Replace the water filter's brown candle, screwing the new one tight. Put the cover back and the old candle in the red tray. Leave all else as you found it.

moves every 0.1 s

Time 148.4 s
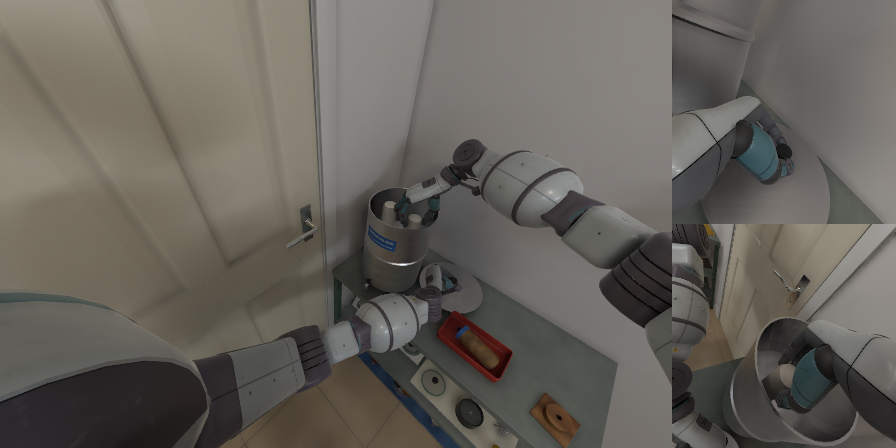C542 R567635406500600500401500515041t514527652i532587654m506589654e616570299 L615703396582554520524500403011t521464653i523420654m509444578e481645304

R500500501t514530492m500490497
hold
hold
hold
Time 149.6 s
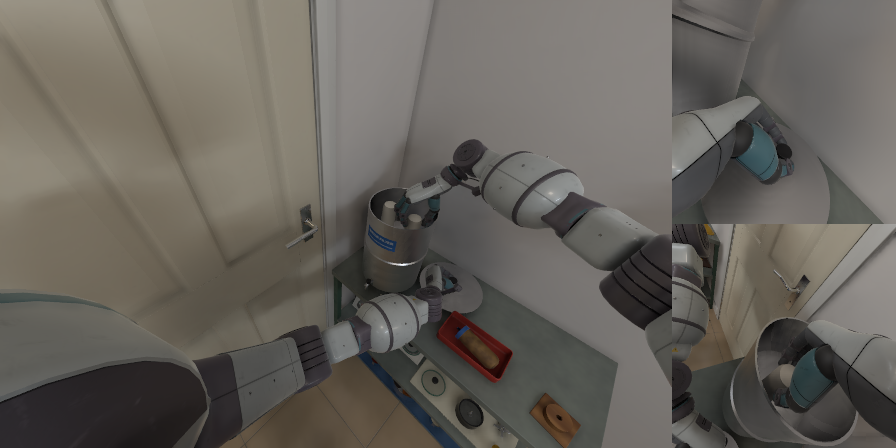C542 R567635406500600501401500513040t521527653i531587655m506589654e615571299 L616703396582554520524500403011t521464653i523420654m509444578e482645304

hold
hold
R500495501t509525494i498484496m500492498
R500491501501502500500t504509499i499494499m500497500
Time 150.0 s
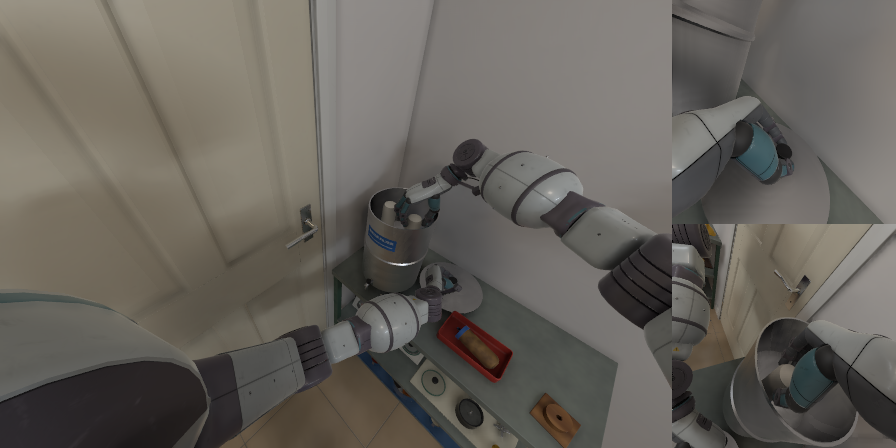C542 R567635406501600500401501513041t521527653i531587655m505589654e615571299 L616703396582554520524500403011t521464653i523420654m509444578e482645304

R500490501t500499500i501500500m501500500
R501489501i500501500m500500499
R500482500m500501499
R500476499t499499500i499500500
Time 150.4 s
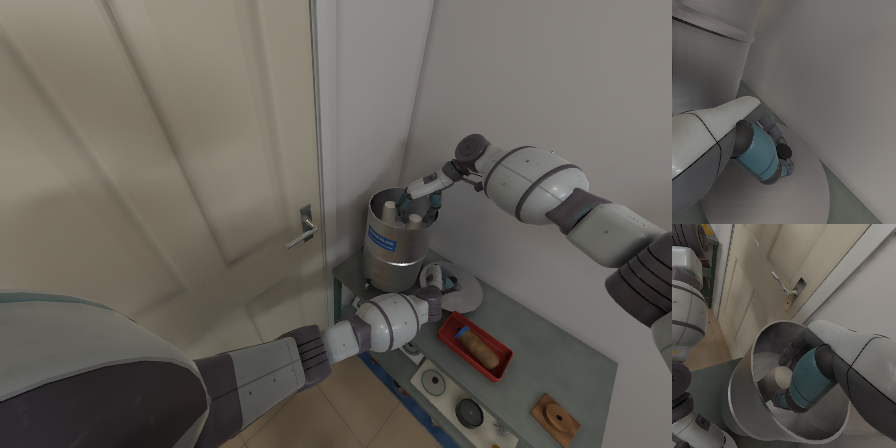C542 R567630407501600502401500515043t521526653i531589655m505590654e617569298 L616702396582554520524500403011t521464653i523420654m509444578e482645304

R500463500t500497500i500502500m500503500e507479501
R501455498500501500500t500494500i500506500m500507501
R508456489500507503500t500494500i499507500
R516467477501514508500
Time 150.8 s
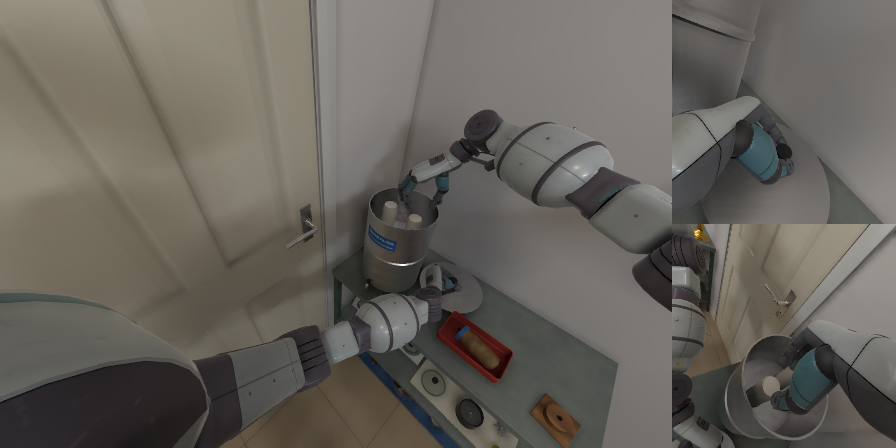C542 R567616406501600502401500516052t521522653i531593655m505595654e622561296 L616702395582554520524500403011t521464653i523420654m509444578e482645304

R526482466501521512500e555508446
R531491460502525514500e558513433 L501499499
R532497457502526515500e555515426
R530498457502526516500t501500500e549515423
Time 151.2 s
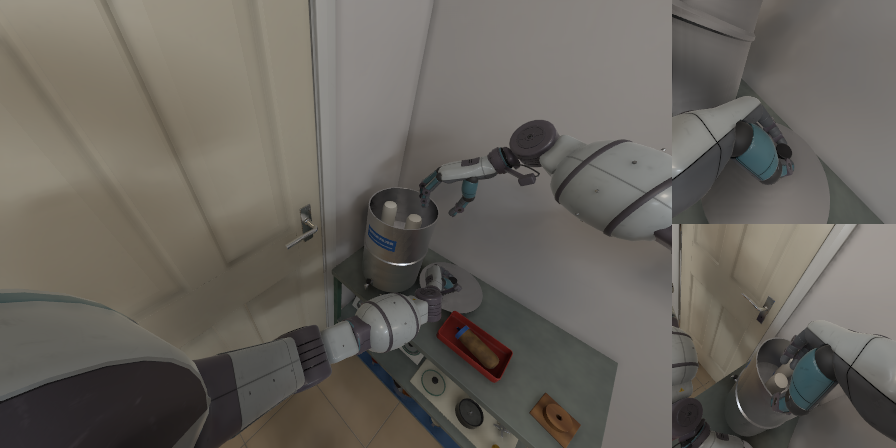C542 R577608391485599507414483548057t521519653i530597655m505597655e643565272 L615703396582554520523500403011t521464653i523420654m509444578e481645304

R529499458502527516500e542512422
R530499458502527516500e536508421
R530499457502527515500
R530500457502526515500
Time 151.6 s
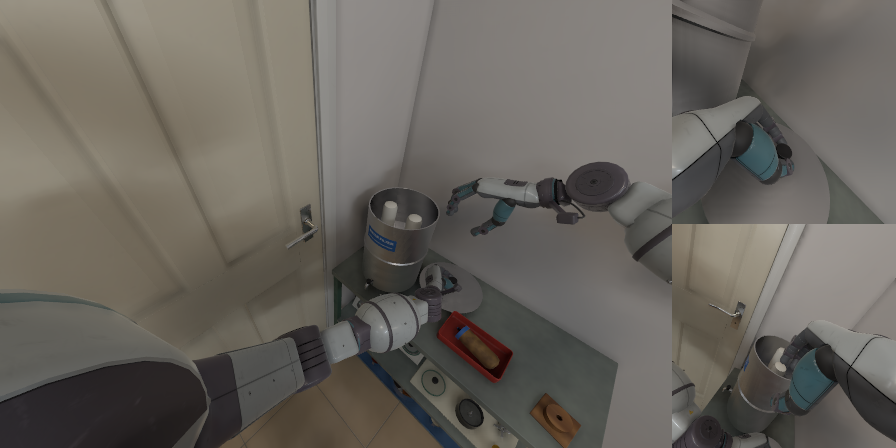C542 R587607377471594517438468572057t521519653i530597655m505597655e659567240 L615702395582554520523500403011t521464653i523420654m509444578e481645304

R528499459502526515500
R526501462502526514500 L500497501
R520502469501523513500 L501487502501500500500
R514503476501519511500 L501477503
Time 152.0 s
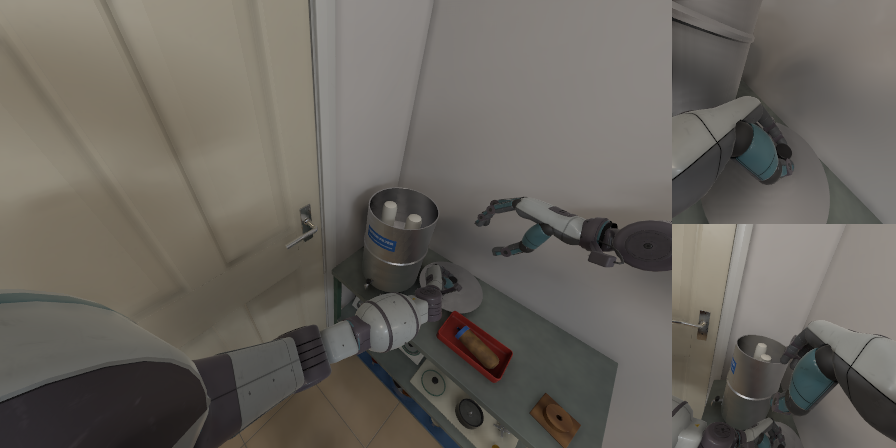C542 R598607361462587532475457587057t521519653i530597655m505597655e664564213 L615702396582554520523500403011t521464653i523420654m509444578e481645304

R511503481501516510500e501502466 L501475502
R509504484501515509500e498512469 L499477501
R508505486501515508500e496519473 L500475499t504473492i505529489
R507504488501514507500 L501471499
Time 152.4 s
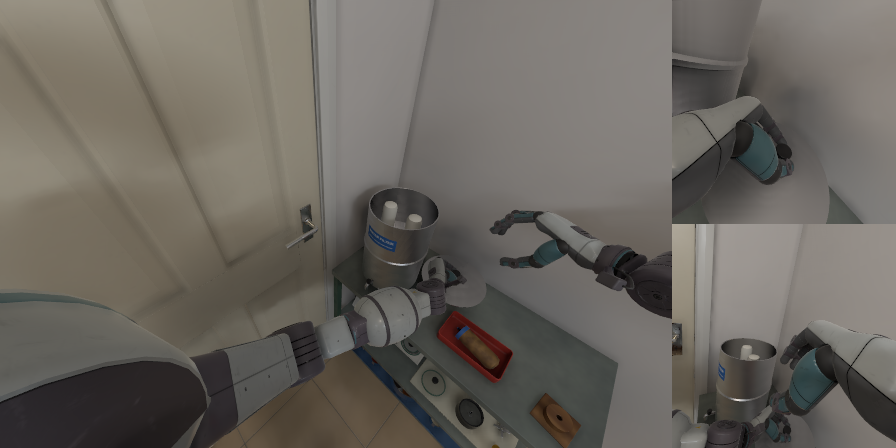C542 R603608354459580543504454589057t521519653i530597655m505597655e664567200 L616691396582554520524501403011t521464653i523420654m509444578e477644306

R507505488501514507500 L500472499500499500500e492498507
R507505488501514508500 L499472499500498500500t505472491e493498506
R507504488501515508500 L500469500500498499500e495498506
R507503488501515507500 L500469500500498499500e496498505
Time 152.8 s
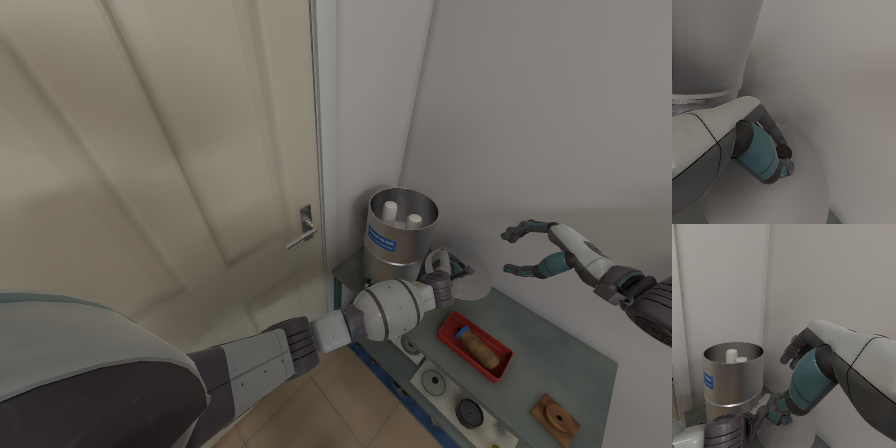C542 R606609349460575552526455585057t522519653i530597655m505597655e661576191 L616679396582553522525501403012t521464653i523421654m509444578e474644309

R507505488501516508500 L500469499500497500500e498498505
R508505487501517509500 L501464499500496500500
R508506485501518510500 L501459500500496500500
R510506483502521511500 L501455500501494500500e506496503
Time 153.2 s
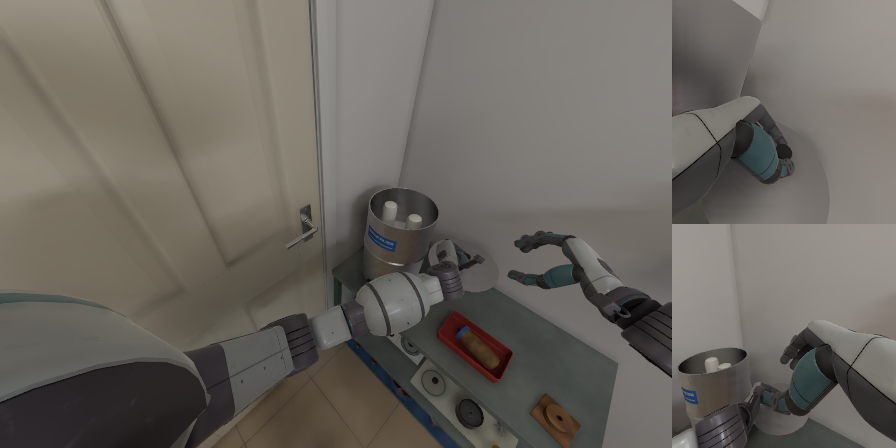C542 R609611344464570562550459576057t522519653i530597655m505597655e657585183 L616665396581553526530501405012t521464653i523421654m509444578e474643310

R511508480502524512500 L501449499501492500500e510495504
R511508479502527513500e482532484 L501445498500491500500e515494503
R511508479501527514500 L501444498500491500500e519493502
R511508480501527514500 L502443499500490500500e523491503
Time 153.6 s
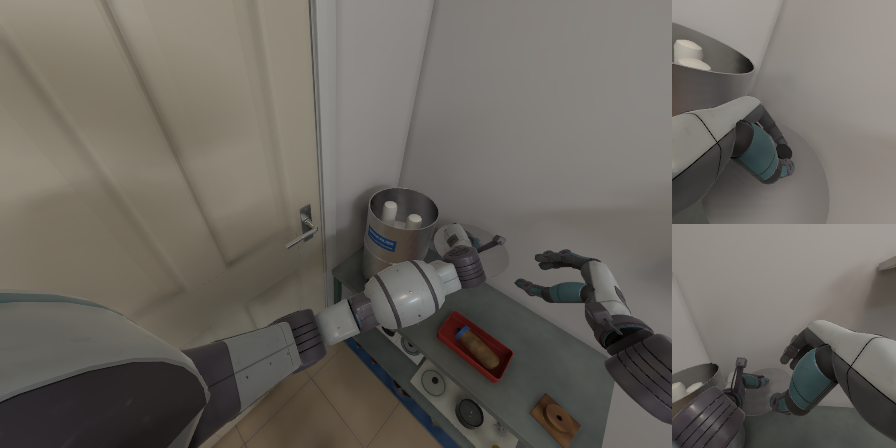C542 R615613336476563574580469552057t522519653i530597655m505597655e650597176 L615644396577553535541501409012t521464653i523421654m509444578e479641312

R511509480501527514500 L502443499500490500500e525489504
R511510479501527514500 L501444500500490500500e526487504
R510508480501527514500 L499443501500490500500e524483509
R509508480501527514500 L491446503500489500500e514478521
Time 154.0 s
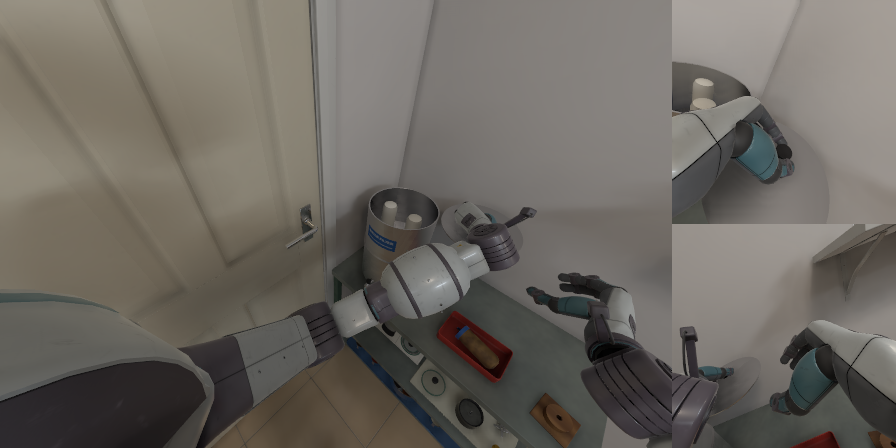C542 R620616328493557582597486518057t522519653i530597655m505597655e641611175 L615621396572553545552500415012t521465653i523421654m509444578e489636314

R509509482500526513500 L480452506500488500500e505481523
R506507487500520510500 L466463511501488500500e496489517
L457475514500489500500e487498509
L450487517500491500500e477504506
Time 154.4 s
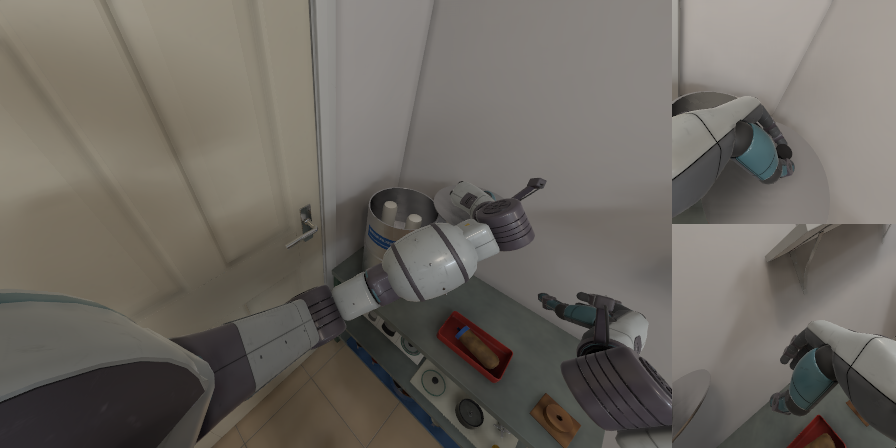C542 R624618322507556583600500491057t522519653i530597655m505597655e633623178 L603606400564553555565500424012t521465653i523421654m509444578e488631321

L448495517500492500500e472507505
L447500518500492500500e469508504
L448501517500492500500e469507503
L448499518501492500500e469506503
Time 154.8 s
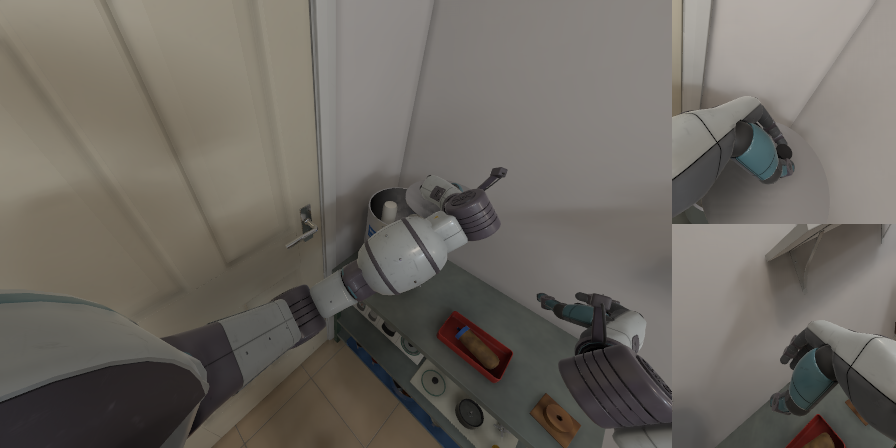C542 R624618322507556582600500491057t522519653i530597655m505597655e633623179 L582605407558553562573500431012t521465653i523421654m509444578e476634322

L448500517500493501500e469505502
L450505516500493501500e470506500
L455507515500493500500e472506499
L467515511500495500500e477507496
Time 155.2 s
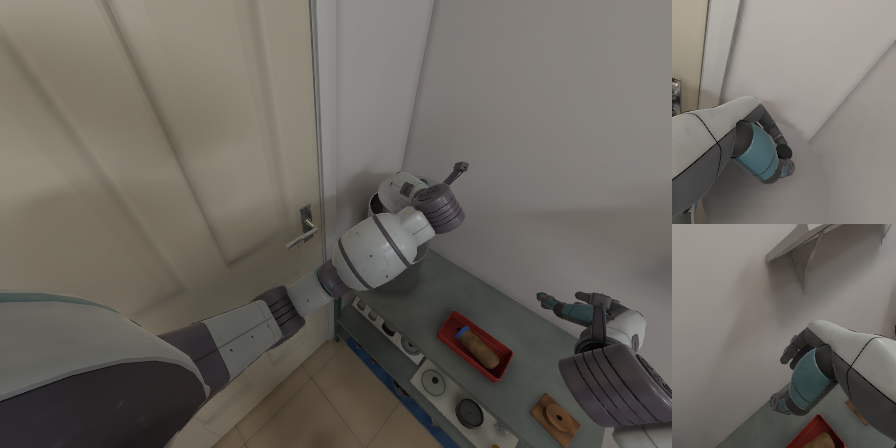C542 R624618322507556582600500492057t522519653i530597655m505597655e633623179 L562606414552553567579500439012t521465653i523421654m509444578e464636323

L483520505500497500500e485507493
L495515502
hold
hold
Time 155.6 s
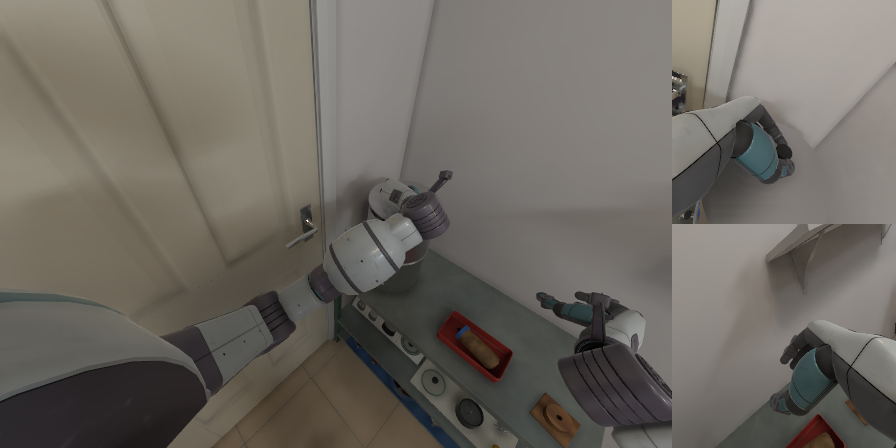C542 R624618323507557582600500492057t522519653i530597655m505597655e633623179 L557612416551553568580500440012t521465653i523421654m509444578e459638321

L500499499
hold
hold
L500501501t505471490i505528489
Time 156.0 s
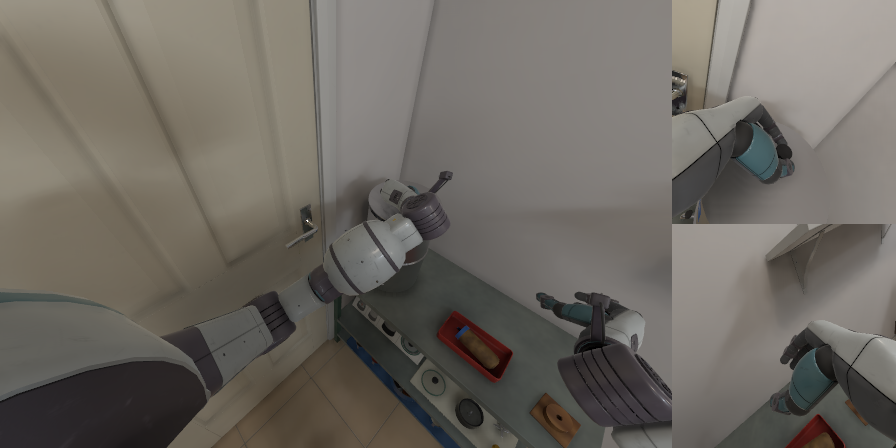C542 R624618323507557582600500491057t522519653i530597655m505597655e633623179 L557613416550553569580500441012t521465653i523421654m509444578e459638321

L500503502
L500505502
L500505501
L500504500
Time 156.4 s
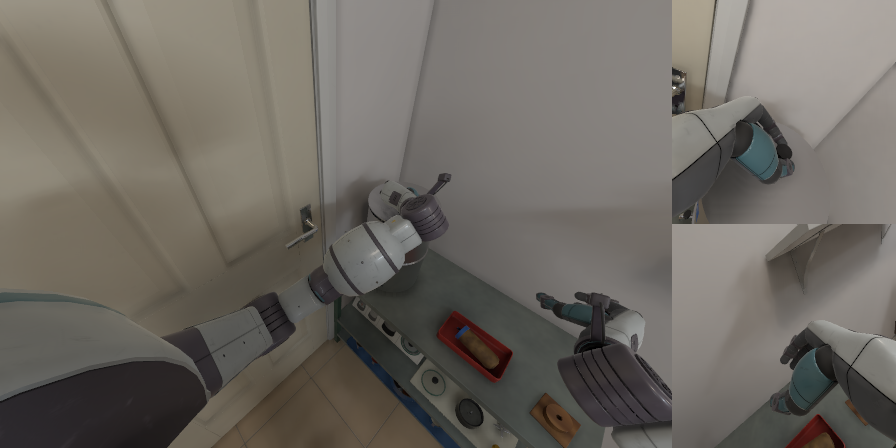C542 R624618323507557582600500491057t522519653i530597655m505597655e633623179 L557615416550553569581500441011t521464653i523421654m509444578e459639320

L500504500
L500504500
L500505499
L500505499
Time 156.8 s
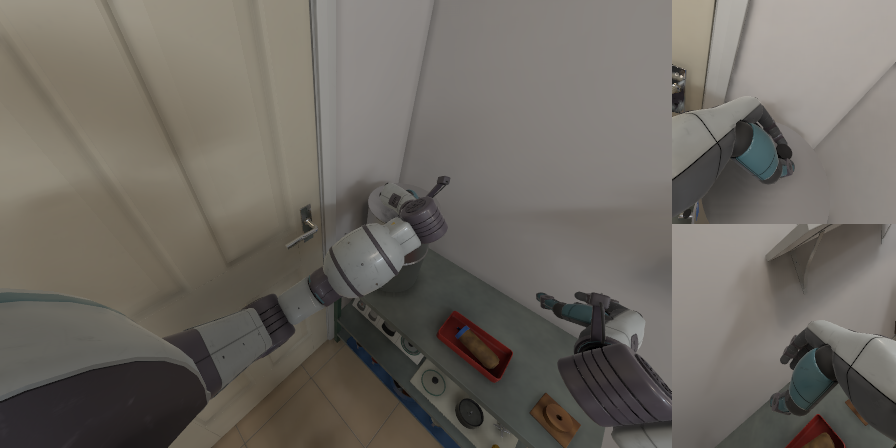C542 R624618323507557582600500491057t522519653i530597655m505597655e633623179 L557617416550553569580500441011t521464653i523421654m509444578e459639319

L500505499
L500505500
L500505500499500500500
L500505500
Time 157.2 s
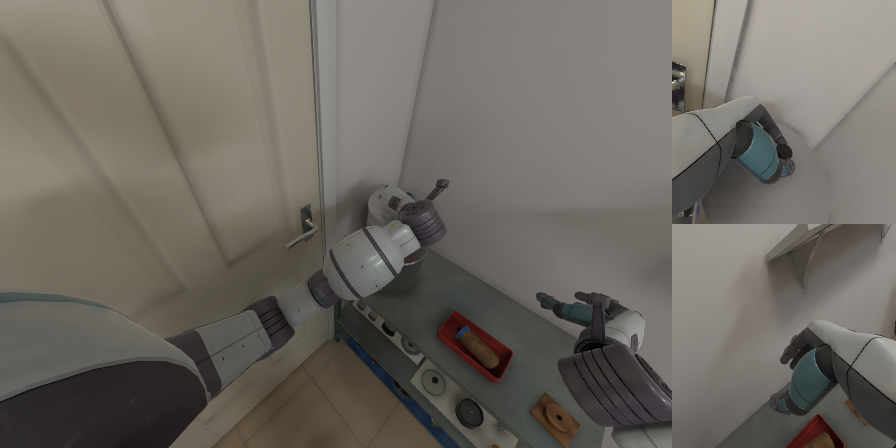C542 R624618323507557582600500491057t522519653i530597655m505597655e633623179 L558619417550553568580500441011t522464653i523421654m509444578e459640319

L500499500500500500500
L500493500
hold
L500495500
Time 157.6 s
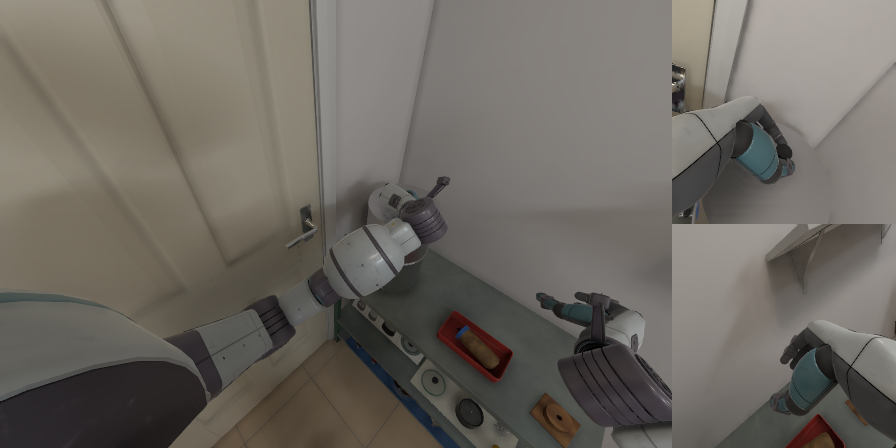C542 R624618323507557582600500491057t522519653i530597655m505597655e633623179 L558617416550553568580500441011t522464653i523421654m509444578e459640319

hold
hold
L500495500
L500497500
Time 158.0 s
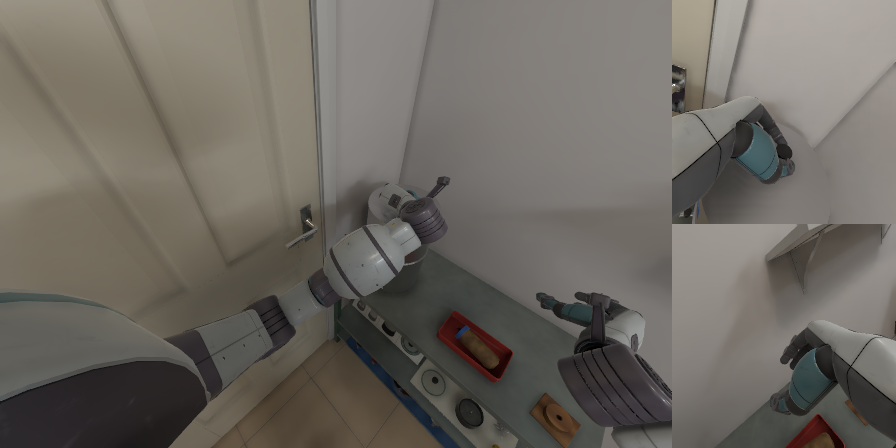C542 R624618323507557582600500491057t522519653i530597655m505597655e633623179 L558617416550553568580500441011t522464653i523421654m509444578e459640319

L500501500
L500505499
hold
hold
hold
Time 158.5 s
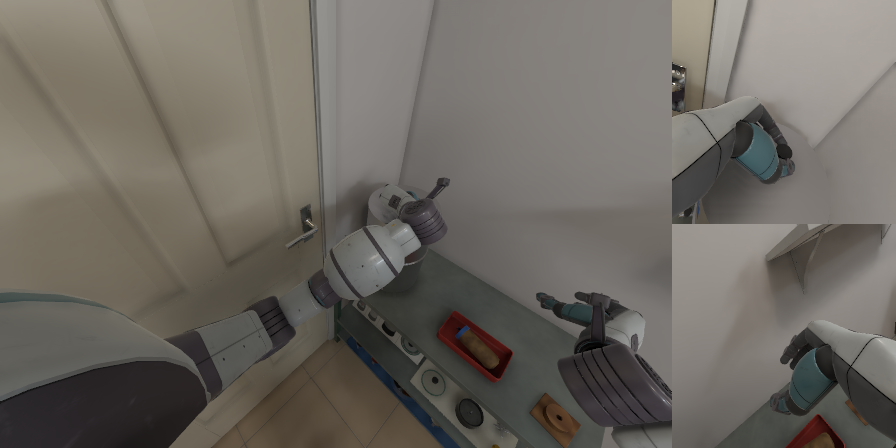C542 R624618323507557582600500491057t522519653i530597655m505597655e633623179 L558618416550553568580500441011t522464653i523421654m509444578e459640318

hold
L500502500
L500504500
L500504499
L500503499
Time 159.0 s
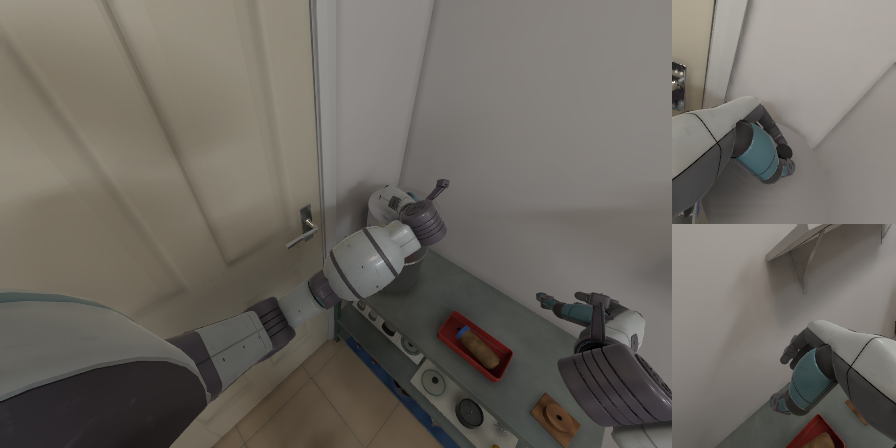C542 R624618323507557582600500491057t522519653i530597655m505597655e633623179 L558619416550553568580500441011t522464653i523421654m509444578e459640318

hold
hold
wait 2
L500501501t501478494i503521493
L500500501t500492498i501507498
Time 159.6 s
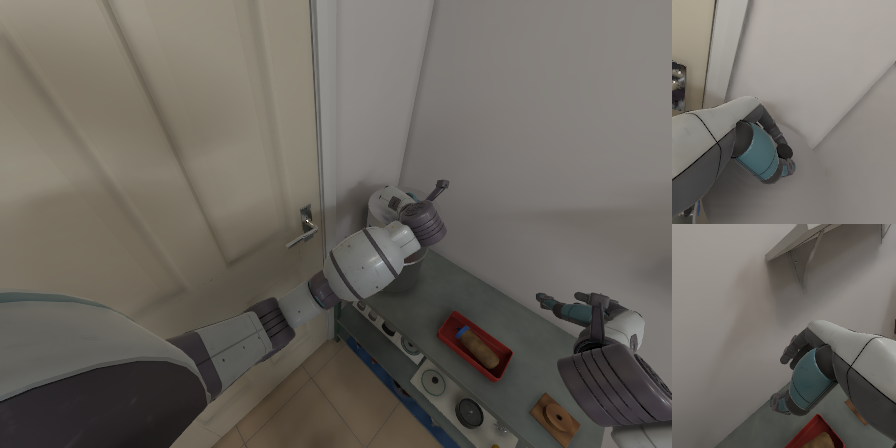C542 R624619323507557582600500491057t522519653i530597655m505597655e633623180 L558619416551553568580500440012t523465653i523420654m509444578e459641318

Lt500501500i500499500
L500499500
L500497500
L500495500t500501500i500499500
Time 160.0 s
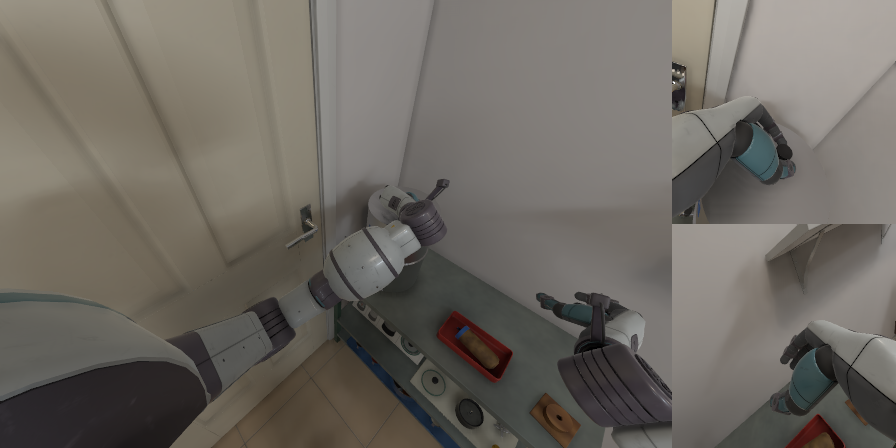C542 R624618322507557582600500491057t522519653i530597655m505597655e633623179 L558618416550553568580500441015t523467654i523418654m509444578e459641318

L499487496t500502500i499498500e500496505
L499479491t500508500i499493500m500501504e501495506
L498469483t500510500i499490500m500500507e504495505
L498465476t499511500i499488500m500500507e506497503
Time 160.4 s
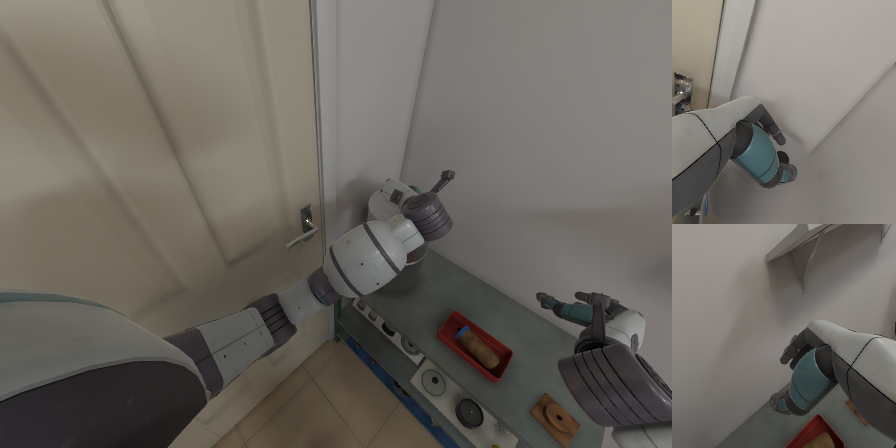C542 R624618323507556582600500491057t522519653i530597655m505597655e633623179 L557611413550553568580500441024t522473654i522412654m509445582e460639320

L497462469t499510499i499488500m500500508e507497503
L496464466t499511500i499488500m500500507e508497502
L496470468t500511500i500488500m500501506e508498501
L497476474t500510500i500491500e508498501
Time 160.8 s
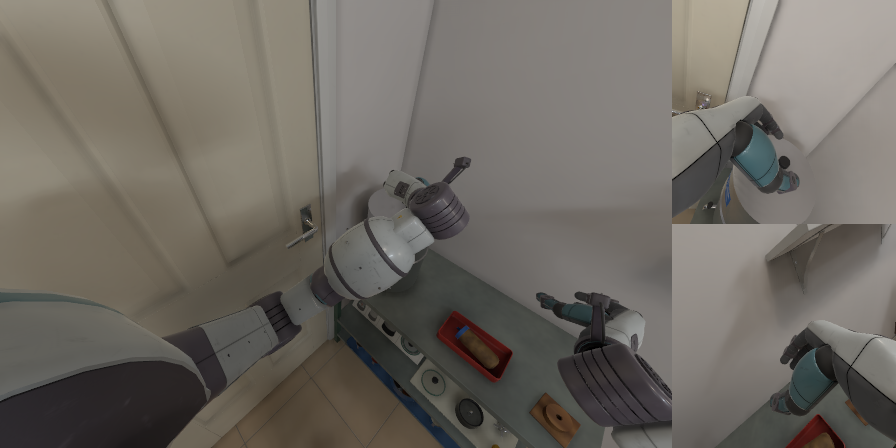C542 R624618323507556582600500491057t522519653i530597655m505597655e633623180 L555595399551553568580500440048t521488653i521394654m509446592e463638321

L499486485t500506500i500496500
hold
hold
hold
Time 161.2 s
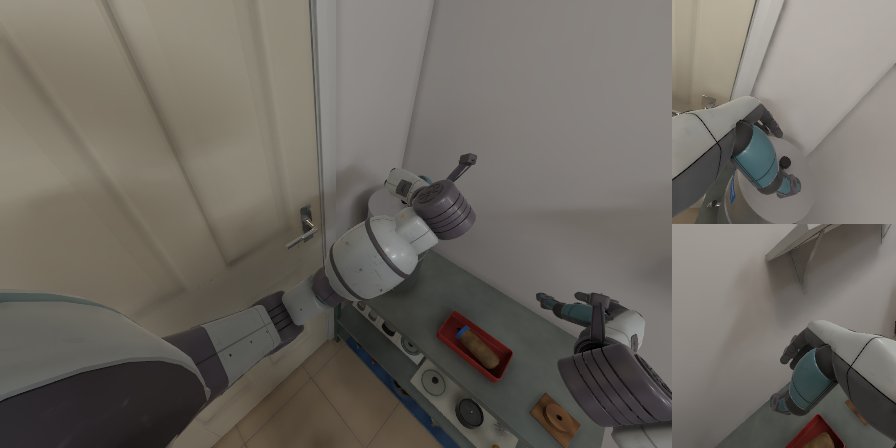C542 R624618323507557582600500491057t522519653i530597655m505597655e633623179 L555593396550553568580500441053t521493653i521392654m509446593e464638321

hold
hold
hold
L500500500
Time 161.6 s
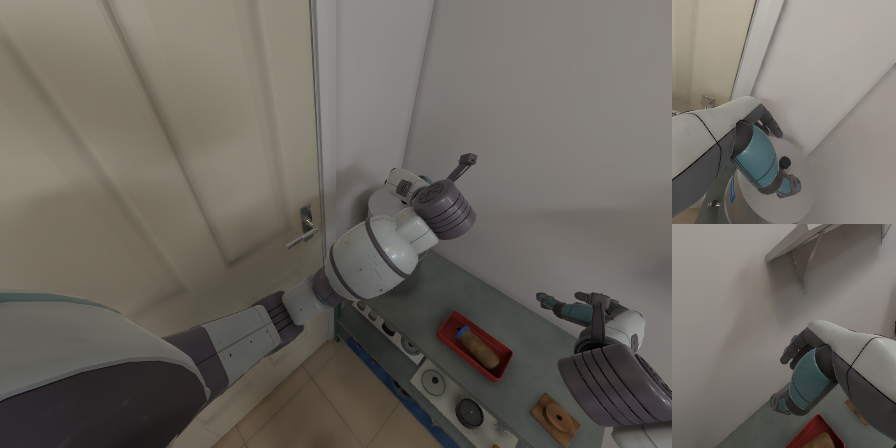C542 R624618323507557582600500491057t522519653i530597655m505597655e633623179 L555593396550553568580500441053t521493653i521392654m509446593e464638321

hold
hold
hold
hold
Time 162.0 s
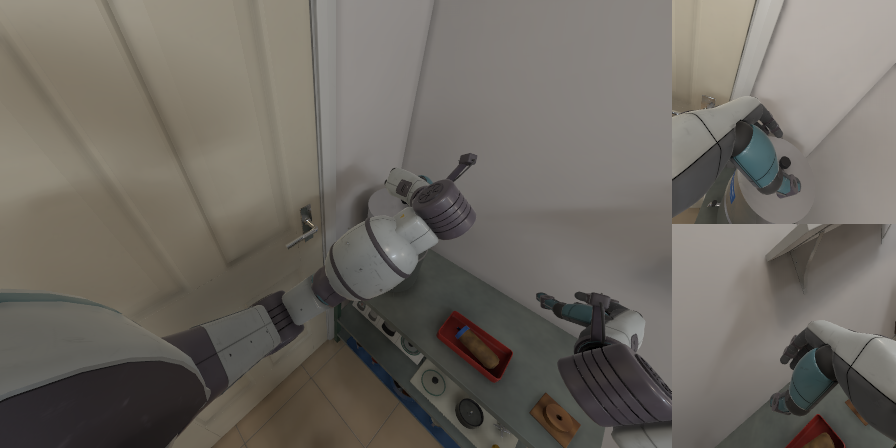C542 R624618323507557582600500491057t522519653i530597655m505597655e633623179 L555593396550553568580500441053t521493653i521392654m509446593e464638321

done
